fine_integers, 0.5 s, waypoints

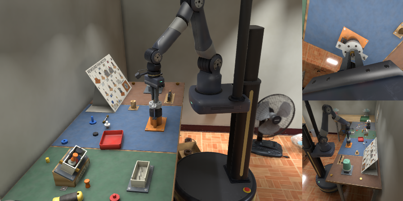R 389 210 156, 0 0 -100, 57 -82 0, 15. Base. Camera 409 1403 668, 0 -92 -40, -100 2 -5
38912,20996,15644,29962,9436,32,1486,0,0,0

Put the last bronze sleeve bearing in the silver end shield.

38893,21014,15629,29871,9636,105,2986,-6,-2,1
